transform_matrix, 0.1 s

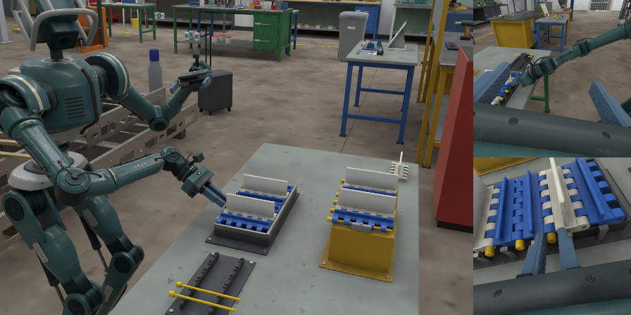R 626 -51 61, 85 0 -53, -1 -100 -1, 17. L 374 248 319, 18 -98 -11, -96 -16 -22, 110. Base. Camera 1088 -1216 709, -31 87 -37, 94 35 2
right matrix: 0.529 -0.009 0.848 0.626 -0.011 -1.000 -0.003 -0.051 0.848 -0.008 -0.529 0.061; gripper: 0.017
left matrix: -0.200 -0.962 0.185 0.374 -0.149 -0.156 -0.976 0.248 0.968 -0.223 -0.113 0.319; gripper: 0.110
base: 0.000 0.000 0.000

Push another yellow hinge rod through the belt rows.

right matrix: 0.529 -0.009 0.848 0.623 -0.007 -1.000 -0.006 -0.080 0.848 -0.003 -0.529 0.075; gripper: 0.022
left matrix: -0.200 -0.962 0.185 0.374 -0.150 -0.156 -0.976 0.248 0.968 -0.223 -0.113 0.319
